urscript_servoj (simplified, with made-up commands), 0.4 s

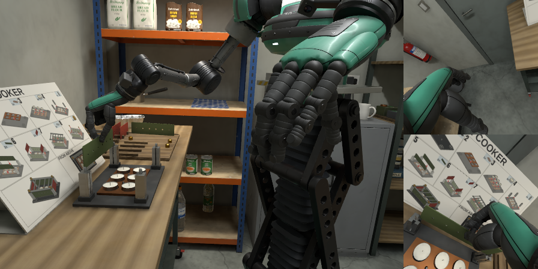R joints 23 28 -36 97 -4 -81 68, 526 -214 994, 10 -4 -99, 85 -52 10, 0, tips 15 42 123, 24 51 125, 6 52 125, -10 43 56, -22 42 51. L joints -13 48 15 130 42 -79 20, 393 337 1113, 0 1 -100, -100 1 0, 96, tips 15 12 123, 21 -106 124, 4 -106 125, -13 -107 122, -28 -104 102. Torso joints 462. Base. Camera 639 547 1191, -48 -85 -24, -87 48 3
right: servoj([0.3954, 0.4849, -0.6318, 1.6941, -0.0630, -1.4147, 1.1792])
right: rq_move(255)
right: set_thumb([0.015, 0.042, 0.123])
right: set_index([0.024, 0.051, 0.125])
right: set_middle([0.006, 0.052, 0.125])
right: set_ring([-0.010, 0.043, 0.056])
right: set_little([-0.022, 0.042, 0.051])
left: servoj([-0.2336, 0.8334, 0.2664, 2.2708, 0.7344, -1.3750, 0.3442])
left: rq_move(0)
left: set_thumb([0.015, 0.012, 0.123])
left: set_index([0.021, -0.106, 0.124])
left: set_middle([0.004, -0.106, 0.125])
left: set_ring([-0.013, -0.107, 0.122])
left: set_little([-0.028, -0.104, 0.102])
set_torso([0.462])
set_base([0.000, 0.000, 0.0000])

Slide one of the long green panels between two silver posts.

right: servoj([0.3845, 0.4877, -0.6327, 1.6863, -0.0681, -1.3975, 1.1856])
right: set_thumb([0.023, 0.085, 0.094])
right: set_index([0.016, 0.026, 0.111])
right: set_middle([0.004, 0.030, 0.110])
right: set_ring([-0.011, 0.043, 0.056])
